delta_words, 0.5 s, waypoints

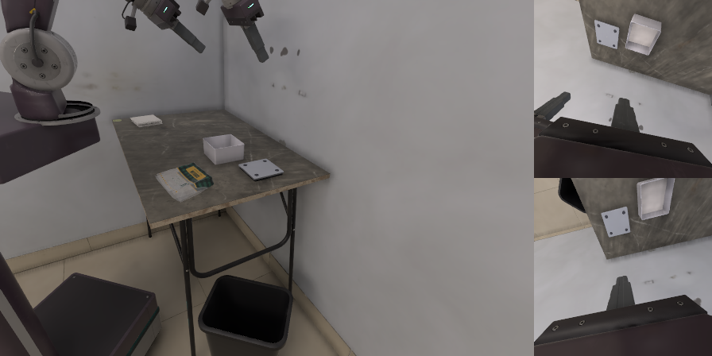R -8 58 795, 47 83 30, -53 0 85, 0. L -198 51 878, 68 63 37, -53 8 84, 0. Camera 1184, 3 48 88, 100 -6 0

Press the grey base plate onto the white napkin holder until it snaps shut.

R down 123 L right 1 down 124
